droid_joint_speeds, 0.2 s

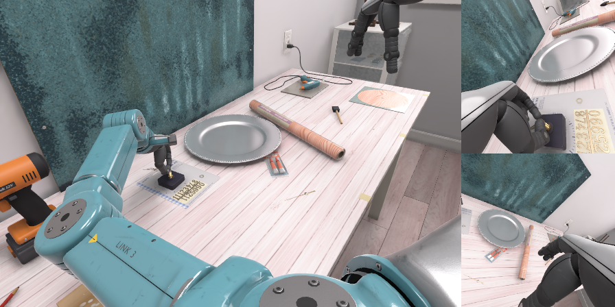R joints 140 22 -83 94 87 -96 71, 543 -58 1103, 0 0 -100, 100 0 0, 96, tips 15 -12 123, 21 106 124, 4 106 125. L joints 84 44 -58 59 76 -57 2, 723 352 793, -1 -16 -99, -99 15 -1, 0, tips 18 -37 106, 19 -54 107, 7 -45 65. Torso joints 147. Camera 57 296 1254, 83 -14 -54, -19 -98 -3

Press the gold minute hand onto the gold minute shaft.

[0.00, 0.00, 0.00, 0.00, 0.00, 0.00, 0.00, 0.00, 0.000, 0.000, 0.000, 0.000, 0.000, 0.000, 0.000, 0.000, 0.000, 0.06, -0.07, 0.08, -0.22, 0.25, -0.12, -0.53, 1.00, 0.000, 0.000, 0.000, 0.000, 0.000, 0.000, 0.000, 0.001, 0.007, 0.000]
